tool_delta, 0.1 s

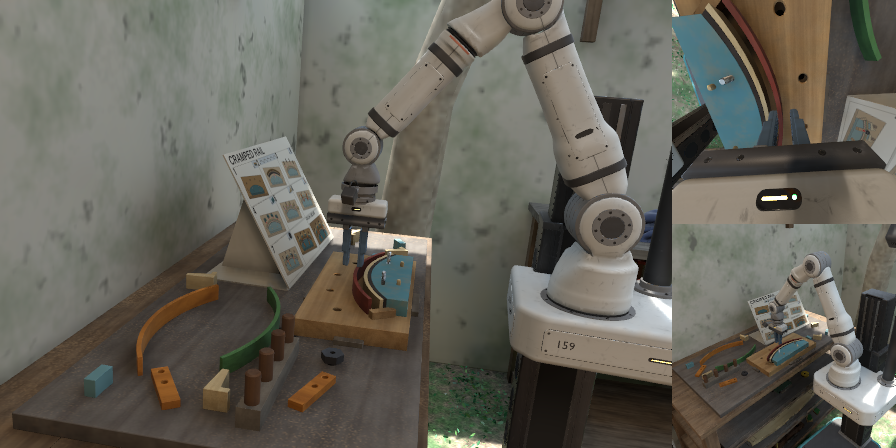R 60 348 1082, 0 100 0, -99 0 17, 17. Base. Camera 457, 2 25 97, 100 -7 0

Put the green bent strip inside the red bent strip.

R535518488500500499500 B500500500
